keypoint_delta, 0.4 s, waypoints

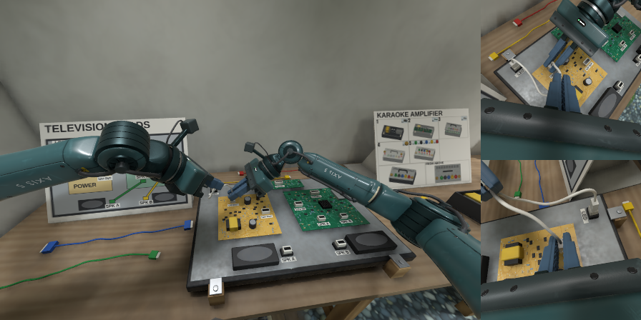R -23 335 365, -77 63 -9, -12 0 99, 9. L -58 251 310, 54 70 46, 65 0 -76, 2. Base. Camera 412, 0 51 86, 100 0 0

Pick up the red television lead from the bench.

R500501500501502488499502512 L500500500518501481483501520 B500500500
